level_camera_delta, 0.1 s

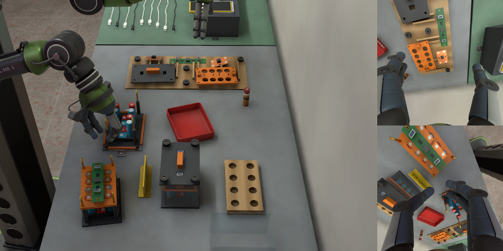R -212 833 854, 0 100 1, -87 -1 50, 23, tips 0 -20 145, 12 19 147, -12 20 147. L 50 830 1365, 0 100 0, 27 0 96, 126, tips 0 75 145, 12 -74 147, -12 -74 147. Base. Camera 1004, 0 69 73, 100 0 0

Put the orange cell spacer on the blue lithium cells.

R499499494499501500501t500500500i500501500m500501500 L500500500 B500500500
